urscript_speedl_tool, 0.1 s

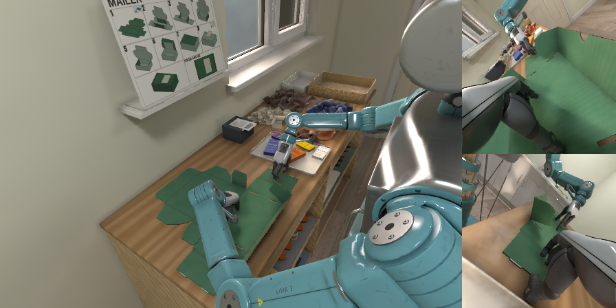R 159 685 799, -7 99 -10, -60 -12 -79, 25, tips 17 19 106, 16 75 108, 6 43 74. L -38 672 582, -1 100 1, -43 1 -90, 66, tips 15 10 124, 15 -100 126, 6 -44 74. Base. Camera 686, -3 58 82, 100 6 0

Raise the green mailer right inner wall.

speedl(in_tool([0.000, 0.024, 0.011, 0.00, 0.00, 0.00]), a=5) # right
rq_move(186) # right
set_thumb([0.000, 0.000, 0.000]) # right
set_index([0.000, 0.000, 0.000]) # right
set_middle([0.000, 0.000, 0.000]) # right
speedl(in_tool([0.000, 0.000, 0.000, 0.00, 0.00, 0.00]), a=5) # left
rq_move(118) # left
set_thumb([0.000, 0.000, 0.000]) # left
set_index([0.000, 0.000, 0.000]) # left
set_middle([0.000, 0.000, 0.000]) # left
set_base([0.000, 0.000, 0.00])
